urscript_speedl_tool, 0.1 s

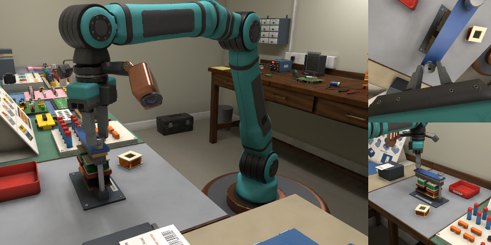R -186 230 611, 0 100 0, 30 0 95, 35. Base. Camera 390, 0 31 95, 100 -1 0

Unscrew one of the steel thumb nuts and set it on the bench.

speedl(in_tool([-0.002, 0.003, 0.005, -0.02, 0.00, 2.12]), a=5)
rq_move(174)
set_base([0.000, 0.000, 0.00])
